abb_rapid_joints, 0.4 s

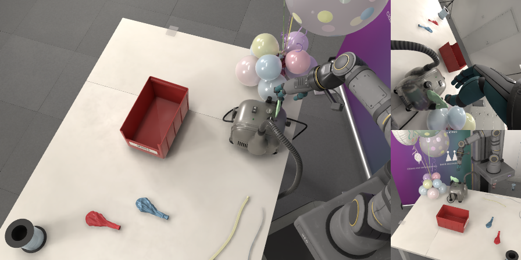R joints 128 -4 23 117 44 52 -100, 55 -385 280, -12 -19 -98, 85 -53 0, 26, tips 13 20 104, 18 58 105, 3 60 105. Torso joints 531. Camera 516 20 1184, -17 -42 -89, -90 43 -3
MoveAbsJ [127.8,-4.4,22.5,116.9,43.8,52.5,-100.4], vmax, fine, tool0;
g_MoveTo 25.8;
Set_thumb [13.1,20.5,104.1];
Set_index [17.7,58.1,105.1];
Set_middle [3.4,59.7,105.0];
Set_torso [531.0];

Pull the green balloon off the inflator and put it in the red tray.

MoveAbsJ [129.3,10.9,26.0,107.6,35.5,40.2,-89.0], vmax, fine, tool0;
g_MoveTo 26.8;
Set_thumb [12.7,19.5,104.9];
Set_index [17.4,59.1,105.4];
Set_middle [3.4,59.3,105.9];
